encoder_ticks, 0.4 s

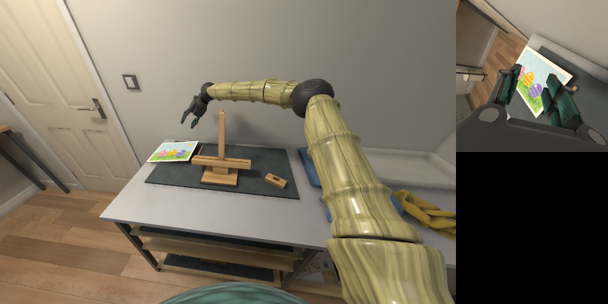R joints 111 17 62 65 141 47 32, 989 71 1016, 24 58 -78, 4 -81 -59, 50. Torso joints 547. Base. Camera 136 -15 1410, 79 -14 -60, -17 -98 0
3313,2244,2748,2787,3652,2580,2407,50,547,0,0,2048

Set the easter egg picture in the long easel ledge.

3200,2363,2859,2886,3686,2470,2392,50,547,0,0,2048
